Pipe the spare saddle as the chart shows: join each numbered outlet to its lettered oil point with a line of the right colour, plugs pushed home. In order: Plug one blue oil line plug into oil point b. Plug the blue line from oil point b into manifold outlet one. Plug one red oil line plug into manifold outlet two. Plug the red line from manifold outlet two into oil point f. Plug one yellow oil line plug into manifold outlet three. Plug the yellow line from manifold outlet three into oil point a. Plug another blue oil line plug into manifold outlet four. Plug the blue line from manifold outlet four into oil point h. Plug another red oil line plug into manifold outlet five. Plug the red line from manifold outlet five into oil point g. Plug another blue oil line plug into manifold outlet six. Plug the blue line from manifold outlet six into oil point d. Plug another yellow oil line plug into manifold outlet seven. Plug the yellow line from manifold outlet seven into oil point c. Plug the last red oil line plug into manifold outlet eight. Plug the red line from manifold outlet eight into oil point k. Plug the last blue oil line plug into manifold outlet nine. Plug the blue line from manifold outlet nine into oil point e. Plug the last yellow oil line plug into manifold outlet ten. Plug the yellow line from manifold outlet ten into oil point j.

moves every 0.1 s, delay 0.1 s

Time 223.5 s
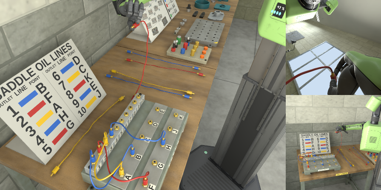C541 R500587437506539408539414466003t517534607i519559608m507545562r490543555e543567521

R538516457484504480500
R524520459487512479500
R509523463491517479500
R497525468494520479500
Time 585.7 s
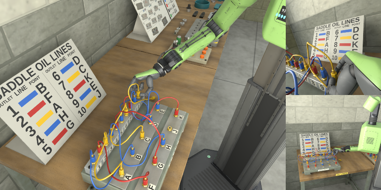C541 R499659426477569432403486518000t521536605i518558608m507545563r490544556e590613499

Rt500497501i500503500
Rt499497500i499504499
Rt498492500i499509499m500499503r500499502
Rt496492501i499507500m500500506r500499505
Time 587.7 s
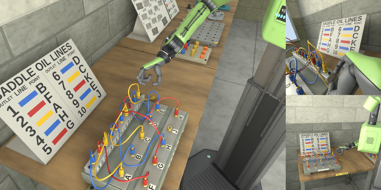C541 R511656440496574433400493499014t518527606i517568608m507544574r490540566e582590520

hold
B500500499
B500500490
B500500474
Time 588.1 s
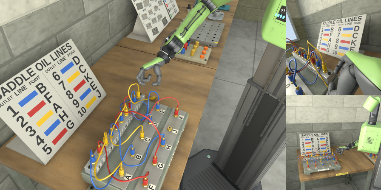C541 R511656440496574433400493499014t518527606i517568608m507544574r490540566e582590520

B500500457
R501500501 B500500443
R501500501 B500500436
B500500434
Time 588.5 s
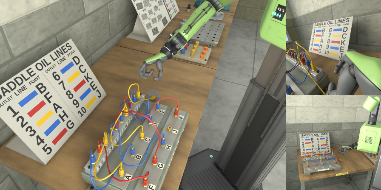C541 R514656453488574434401493510014t518527606i517568608m507544574r490540566e594590525

B500500440
B500500451
B500500467
B500500485
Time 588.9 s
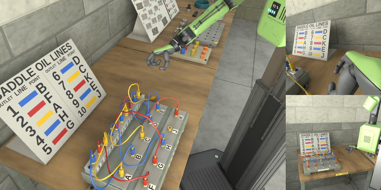C541 R521656474477574437404493527014t518527606i517568608m507544574r490540566e612590531

hold
hold
R500500499
hold
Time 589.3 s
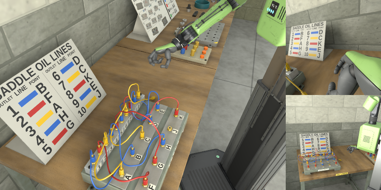C541 R522656477475574438405493530014t518527606i517568608m507544574r490540566e615590531

hold
hold
R499505494501503502500
R498511487501506503500
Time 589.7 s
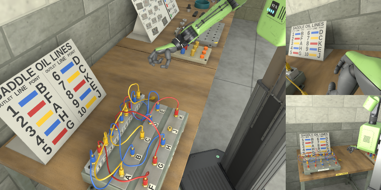C541 R522656477475574438405493530014t518527606i517568608m507544574r490540566e615590531

R498519479503508503500
R498527472505509501500
R497530466506508498500
R496529465506505495500
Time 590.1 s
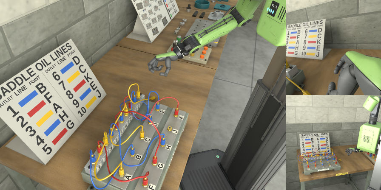C541 R521664469466576444409489540014t518527606i517568608m507544574r490540566e624608514

R497525471506502494500
R499519478505500494500
R501510488
R501503496501500499500
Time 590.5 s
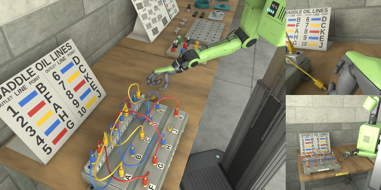C541 R520675457470582452410492543014t518527606i517568608m507544574r490540566e625621492

hold
hold
R501500500501499500500
R502500501502498501500
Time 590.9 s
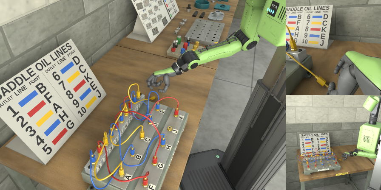C541 R520676456471583453410492543014t518527606i517568608m507544574r490540566e625622490

R502500501
hold
hold
hold
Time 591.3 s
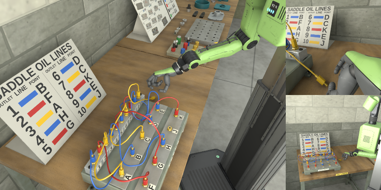C541 R521676456471584454409491541014t518527606i517568608m507544574r490540566e625621491

R497500492
R494501484
R491505481500500500500
R491509482
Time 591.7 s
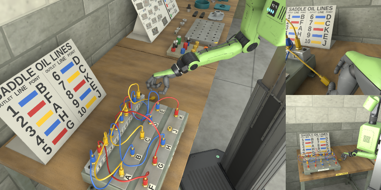C541 R519677452471584453409491541014t518527606i517568608m507544574r490540566e625623487

R493511486500500499500
R496511492
R499506497500500500500
hold
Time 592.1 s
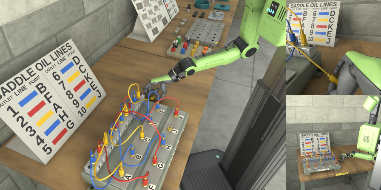C541 R516681447472584453409492540014t518527606i517568608m507544574r490540566e622626480

hold
R500500500
Rt500504500i501495499
R499501500
R500502499t500504500i501495499
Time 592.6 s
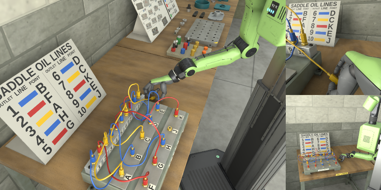C541 R517681447472584453409492540013t518527606i517567608m507544574r490540566e622626480

R500501499i501495500
Rt500502500
Ri500496500
Rt500503500i500495500
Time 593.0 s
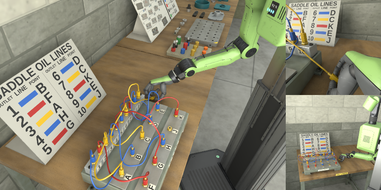C541 R517682447472584453409492540006t518531606i519561608m507544574r490540566e621626479

Rt500502500
Rt500501499i500499499
Rt500503498i500497498m500500498r500500498
R500498500t500505497i501496497m500500497r500500497
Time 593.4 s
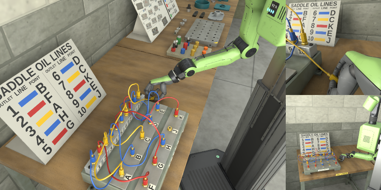C541 R516682447472584453409492540004t518532607i518558608m507544574r490540566e621626479

R499487497500500501500i501495497m500500497
R497476497501499501500t500506498i501493497m500500497r500500497
R495477511508497498500m500500497r500500497
R494485527516495495500t501505498m500500497
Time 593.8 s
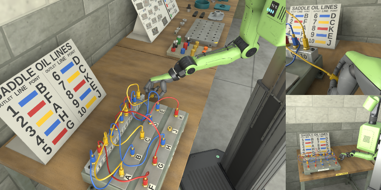C541 R516676446471584453409491540002t517534605i518558607m507544571r490540563e622626480

R493493539522493492500m500500497r500500497
R493498544524493491500
R494502544522495490500m500500497r500501497
R497507540519497489500
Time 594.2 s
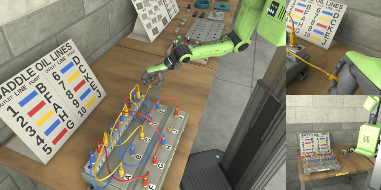C541 R514673462484596478405490529002t517534606i518558608m507544567r490541559e615623491

R499510533515498490500m500500497r500501498
R500512525511499492500
R500514514505499495500
R500515506m500501499r500501499
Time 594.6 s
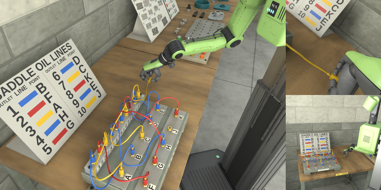C541 R514677477498600499403498524002t518534606i518558608m507544564r490542557e608622496

R500514501
R500512500
hold
R500502500500500500500
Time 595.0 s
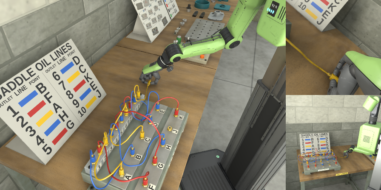C541 R514683478500600500403500523002t518534606i518558608m507545563r490543556e608623494

hold
hold
R499501499504495499500
R499501499508488499500t501503499i501495497r500501500
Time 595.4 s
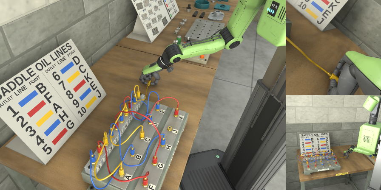C541 R514684478500600500403500523002t517534606i518558608m507545563r490543556e608623494

R499500499512483499500t501502500i501496498
R500500499514479499500m500500501r500500501
R500501499515476500500t500501500i501496499
R500501500516475501500m500499502r500499502
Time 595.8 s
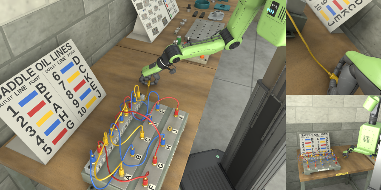C541 R513683478500599515400500500003t518534606i519558607m507545563r490543556e607623493

R500501500516475503500i500497499m500499502
R501501499515475505500r500499502
R501501499515475506500m500500502
R501501499515476508500
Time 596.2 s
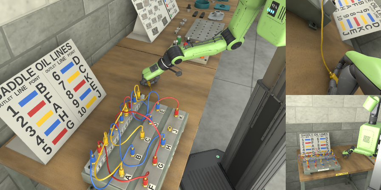C541 R513683479486593535407500463003t518533606i518558608m507544565r490542558e610623493

R501501499515476509500r500500501
R502501500515477511500
R502502500514479513500m500500501
R502502500512481513500
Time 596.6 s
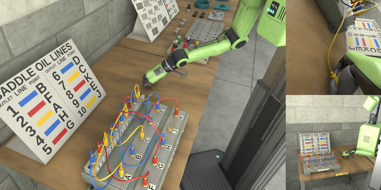C541 R512682479460580545426500433003t518533606i518558608m507544567r490542559e615622494

R502502500510484512500
R501501500508488511500
R501501500505493507500
hold
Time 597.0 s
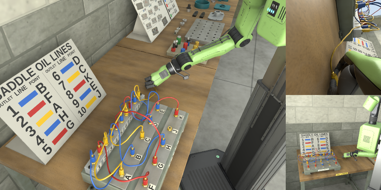C541 R511682478436564543444500417003t518533606i518558608m507544568r490542560e619621495

hold
Rt500503499i501495498m500500501r500499501
R500498500t501509495i502490494
R502486499499500499500t502516491i504484490m500500499r500500499
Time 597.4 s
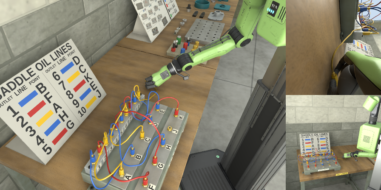C541 R512682478434561543446500416003t518533606i518558608m507544568r490542560e619621496

R505473497497500499500t502519489i504482488m500500497r500501498
R509471495489504498500t502519489i504482488r500501497
R512476493480507497500m500500497
R513480492475509496500m500501498r500501498
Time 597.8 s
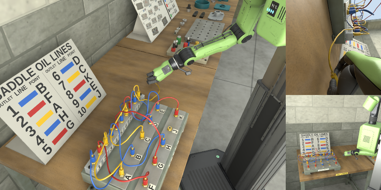C541 R514673477436566540444495418001t518534606i518557607m507544566r490542558e622617501

R513482491474510495500m500501498
R514482490473510494500
R514482490473510493500
R515482490474510492500
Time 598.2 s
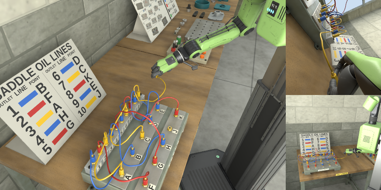C541 R520666473446582520431471433002t518534606i519557608m507545563r490543556e625611509

R515483490474510491500
R515483489474510490500
R515482489474510489500
R515482489475510488500
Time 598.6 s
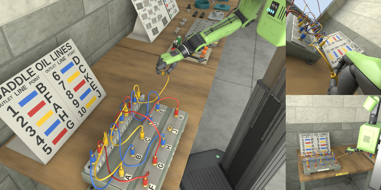C541 R527659467459591493418460458002t518535606i519557608m507545563r490543556e626604517

R515482488475510487500
R515483488476510487500
R515483488476509486500
R516483488477510485500
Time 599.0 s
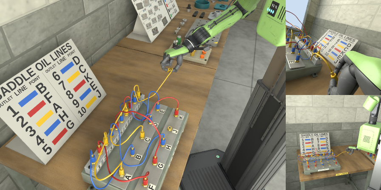C541 R534651461473590465407466485002t518535606i519557608m507545563r490543556e626596525

R516483488477510484500
R515483488478510483500
R515483489479510483500
R514485489481510483500
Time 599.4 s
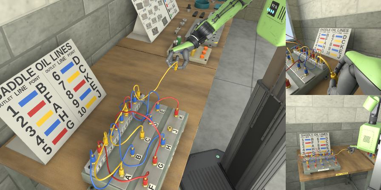C541 R541643455486578439401488507002t518535606i519557608m507545563r490543556e623587532

R513486490482509485500
R510489492486507487500
R508492494490505490500
R504495496494503495500
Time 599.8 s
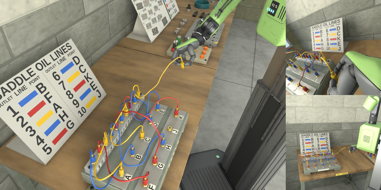C541 R547637450493563423403514520002t518535606i519557608m507545563r490543556e619580536

R501498499498501498500
hold
hold
hold
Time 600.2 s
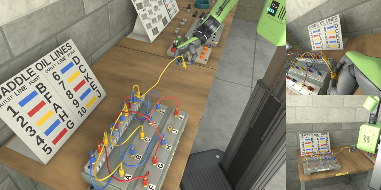C541 R548635449494559420404520522002t518535606i519557608m507545563r490543556e618578537

B500500506
Rt501518490i504481487r500500499 B500500517
B500500530
B500500542
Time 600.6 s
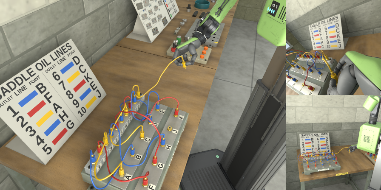C541 R548635448496559420404520520002t518535606i519557608m507545563r490543556e616578536

B500500552
B500500561
R500500499 B500500568
B500500573
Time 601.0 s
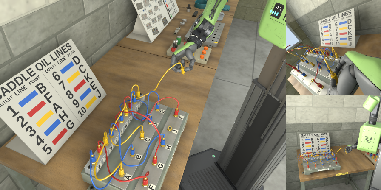C541 R545636435507559420402520506002t518534606i519557608m507545563r490543556e599578533

B500500577
B500500578
B500500578
B500500576
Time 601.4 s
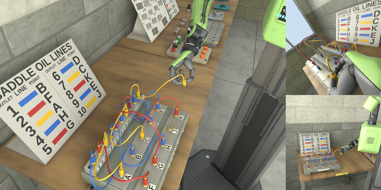C541 R544636415525559424403520483002t518534606i519557608m507545563r490543555e575578523

B500500572
B500500565
B500500557
Rt502520489i504481488 B500500547
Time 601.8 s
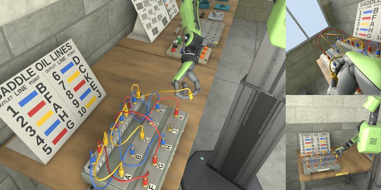C541 R548636396541559431409520463002t518534606i519557608m507545563r490543555e555578508

B500500537
B500500525
B500500513
hold
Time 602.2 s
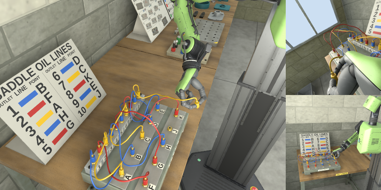C541 R551636387549559436414520453001t518535606i518557608m507545563r490543555e546578498

hold
B500500500
R500500500
hold
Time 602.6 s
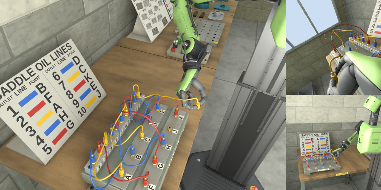C541 R552635386549559436414520452001t518535606i518557608m507545563r490543555e545578498

hold
hold
hold
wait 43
R501502499498498505500
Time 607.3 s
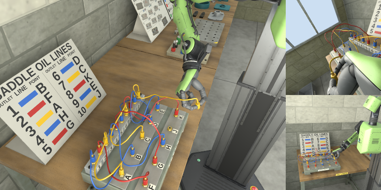C541 R552636386549559436414520452001t518535606i518557608m507545563r490543555e545578498

R501506498496497510500
R501512499495498513500
R500518500495500515500
R498527501496505513500
